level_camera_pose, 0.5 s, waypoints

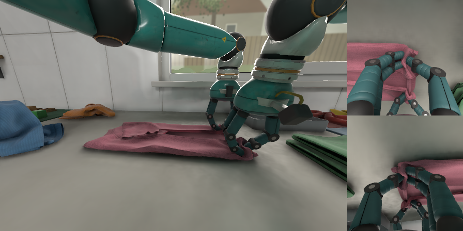R 152 135 230, -5 98 21, -99 -7 9, 0, tips 0 -9 143, 12 8 144, -12 8 144. L 155 135 360, -2 100 0, 99 2 -10, 1, tips 0 9 143, 12 -9 144, -12 -9 144. Base. Head 5 15. Camera 933, 0 26 97, 100 0 0
R538534307495598521401493509000t500500500i500500500m500500500 L539534340498600500599502490001t500500500i500500500m500500500 B500500500 E500500

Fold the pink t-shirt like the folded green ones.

R537531308495598521401493509000t500519490i500486494m500485493 L538531340498600500599502490000t500481489i500515493m500514494 E500501
